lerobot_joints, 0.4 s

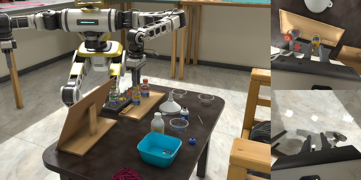R joints 76 77 -64 118 -88 102 -79, 361 -339 173, 1 -1 -100, -86 -51 0, 30. L joints 103 59 -108 105 95 -82 -66, 435 281 118, 0 0 -100, 94 -35 0, 23. Torso joints 31. Base. Camera 1608 360 586, -92 -7 -39, -7 100 -1
{"right_j1.pos": 75.8, "right_j2.pos": 76.9, "right_j3.pos": -64.4, "right_j4.pos": 118.4, "right_j5.pos": -87.7, "right_j6.pos": 101.8, "right_j7.pos": -79.3, "right_grip.pos": 28, "left_j1.pos": 103.2, "left_j2.pos": 58.8, "left_j3.pos": -108.3, "left_j4.pos": 104.9, "left_j5.pos": 94.7, "left_j6.pos": -81.5, "left_j7.pos": -66.0, "left_grip.pos": 21, "t1.pos": 30.6, "forward.pos": 0.0, "left.pos": 0.0, "turn_left.pos": 0.0}

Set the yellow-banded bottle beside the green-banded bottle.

{"right_j1.pos": 75.4, "right_j2.pos": 77.0, "right_j3.pos": -64.7, "right_j4.pos": 118.5, "right_j5.pos": -88.0, "right_j6.pos": 101.3, "right_j7.pos": -79.4, "right_grip.pos": 28, "left_j1.pos": 103.2, "left_j2.pos": 58.7, "left_j3.pos": -108.8, "left_j4.pos": 105.0, "left_j5.pos": 94.4, "left_j6.pos": -81.1, "left_j7.pos": -19.3, "left_grip.pos": 21, "t1.pos": 33.4, "forward.pos": 0.1, "left.pos": 0.0, "turn_left.pos": 0.0}
